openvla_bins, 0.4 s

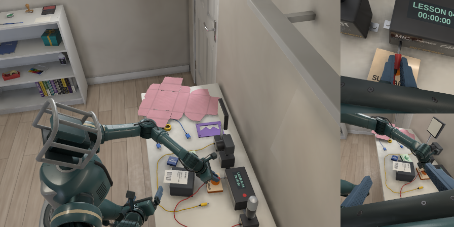R -90 306 1210, 21 -34 92, 89 -32 -32, 110. L 225 316 1548, 63 50 59, 13 69 -71, 13. Base. Camera 1342, -7 -73 -68

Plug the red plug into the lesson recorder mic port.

128 128 128 128 128 128 255 135 126 128 127 129 127 0 128 128 128
